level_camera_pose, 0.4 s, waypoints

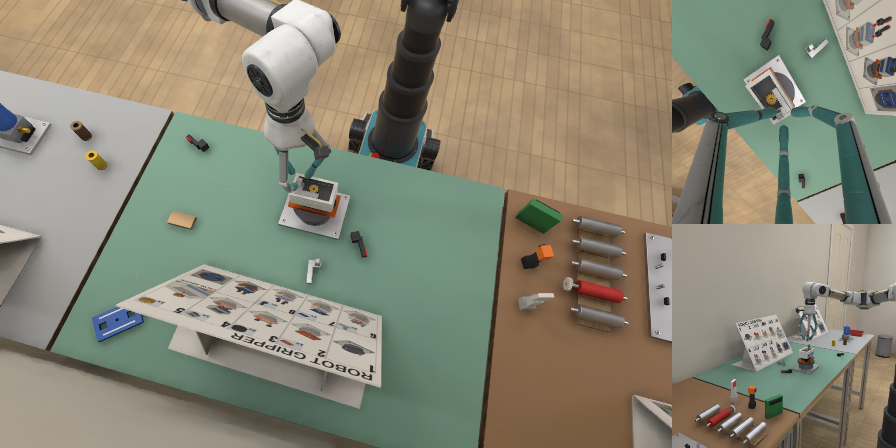R -62 698 400, 2 100 -2, -97 2 -23, 25, tips 0 -20 200, 17 9 200, -16 9 199. Base. Camera 875, 2 92 39, 100 -2 0
R484675350502600498403502477025t500500500i500500500m500500500 B500500500

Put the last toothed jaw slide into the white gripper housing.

R487675344502600499454500411026t500500501m500500501
